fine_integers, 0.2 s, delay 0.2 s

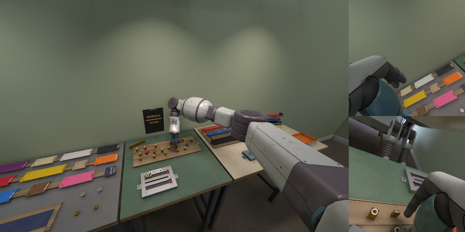R 767 -252 69, -5 2 -100, -86 51 5, 12, tips 21 35 153, 23 81 155, 9 54 92. L 561 378 478, 0 0 -100, -100 0 0, 119, tips 22 14 152, 30 -130 154, 6 -130 154. Camera 211 -33 597, 82 -31 -48, -35 -94 0
76730,-25217,6926,15322,-27050,-693,1235,2124,3481,15323,2300,8071,15494,901,5441,9248,56053,37799,47776,-22207,22208,53,11900,2152,1360,15192,2991,-12962,15359,582,-13016,15446

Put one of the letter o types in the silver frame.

77135,-25619,6585,15246,-27096,-546,1273,2188,3490,15329,2276,8072,15490,899,5445,9265,56028,37845,47765,-22213,22211,48,11900,2152,1360,15192,2991,-12962,15359,581,-13016,15447
